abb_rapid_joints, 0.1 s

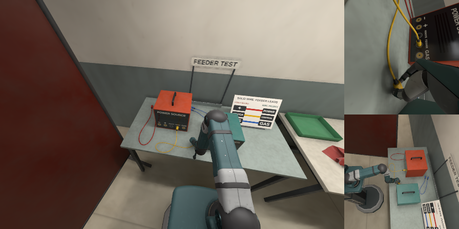R joints -10 72 109 -51 -50, 575 77 818, 43 -39 -81, 67 74 0, 9, tips 16 28 124, 15 61 126, 7 44 68. Torso joints 797. Base. Camera 18 189 1749, 67 13 -73, 19 -98 0
MoveAbsJ [-10.3,71.7,109.4,-50.6,-49.8], vmax, fine, tool0;
g_MoveTo 9.5;
Set_thumb [15.6,28.0,124.2];
Set_index [15.4,60.9,125.6];
Set_middle [6.7,44.2,68.0];
Set_torso [797.1];
Set_base [0.0,0.0,0.0];

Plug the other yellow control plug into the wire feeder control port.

MoveAbsJ [-11.0,75.1,109.9,-60.3,-58.6], vmax, fine, tool0;
g_MoveTo 0.0;
Set_thumb [15.7,32.9,123.4];
Set_index [16.3,56.8,124.1];
Set_middle [6.6,44.1,68.7];
